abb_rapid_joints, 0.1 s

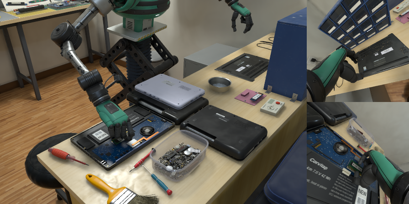R joints -28 46 37 91 70 -44 -24, 364 -609 10, 9 -5 -99, 99 -14 10, 14, tips 17 27 106, 17 67 109, 6 45 63, -10 43 56, -22 42 51. L joints 34 92 -39 137 50 -56 58, 425 288 161, 3 0 -100, -100 1 -3, 40, tips 15 -20 124, 23 -74 125, 6 -74 125, -10 -40 66, -21 -39 60. Torso joints 242. Base. Camera 871 -1137 584, -50 70 -51, 82 57 -2
T_ROB_R: MoveAbsJ [-28.3,46.3,37.4,90.6,69.7,-43.6,-23.9], vmax, fine, tool0;
T_ROB_R: g_MoveTo 14.0;
T_ROB_R: Set_thumb [17.5,27.0,106.0];
T_ROB_R: Set_index [17.1,66.7,108.6];
T_ROB_R: Set_middle [6.4,45.4,62.6];
T_ROB_R: Set_ring [-10.3,43.0,56.1];
T_ROB_R: Set_little [-22.3,41.8,51.0];
T_ROB_L: MoveAbsJ [33.7,92.2,-38.6,136.5,49.7,-55.9,58.2], vmax, fine, tool0;
T_ROB_L: g_MoveTo 39.7;
T_ROB_L: Set_thumb [15.3,-19.6,124.3];
T_ROB_L: Set_index [23.4,-74.1,125.1];
T_ROB_L: Set_middle [6.3,-74.5,125.1];
T_ROB_L: Set_ring [-10.0,-39.8,65.9];
T_ROB_L: Set_little [-21.5,-39.2,60.0];
Set_torso [241.7];
Set_base [0.0,0.0,0.0];

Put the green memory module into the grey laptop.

T_ROB_R: MoveAbsJ [-28.1,45.4,37.8,89.3,74.2,-43.2,-29.8], vmax, fine, tool0;
T_ROB_R: g_MoveTo 0.0;
T_ROB_R: Set_thumb [17.8,32.2,104.6];
T_ROB_R: Set_index [18.4,58.5,104.5];
T_ROB_R: Set_middle [6.4,44.9,62.9];
T_ROB_R: Set_ring [-10.4,43.2,56.0];
T_ROB_R: Set_little [-22.0,41.8,50.9];
T_ROB_L: MoveAbsJ [33.8,92.1,-38.6,136.6,49.7,-56.2,58.2], vmax, fine, tool0;
T_ROB_L: g_MoveTo 40.2;
T_ROB_L: Set_thumb [15.4,-18.7,124.3];
T_ROB_L: Set_index [23.4,-73.9,125.6];
T_ROB_L: Set_middle [6.3,-74.6,125.1];
T_ROB_L: Set_ring [-10.2,-39.7,65.7];
T_ROB_L: Set_little [-21.3,-39.2,60.1];
